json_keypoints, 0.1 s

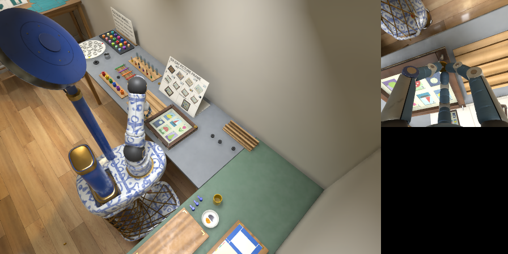R 272 371 913, -1 0 -100, 68 74 0, 9, tips 0 -15 146, 9 5 145, -11 7 146. Base. Camera -32 -663 2186, 33 49 -81, 83 -56 0
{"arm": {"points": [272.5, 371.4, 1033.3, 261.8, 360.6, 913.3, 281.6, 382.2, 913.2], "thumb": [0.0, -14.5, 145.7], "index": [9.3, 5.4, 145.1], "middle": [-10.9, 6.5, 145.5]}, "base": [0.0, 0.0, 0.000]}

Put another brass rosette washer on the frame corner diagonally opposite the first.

{"arm": {"points": [271.2, 371.3, 1029.0, 263.6, 364.0, 909.0, 277.1, 378.7, 908.9], "thumb": [0.0, -4.2, 140.8], "index": [-3.7, -2.2, 137.1], "middle": [2.2, -1.1, 137.6]}}
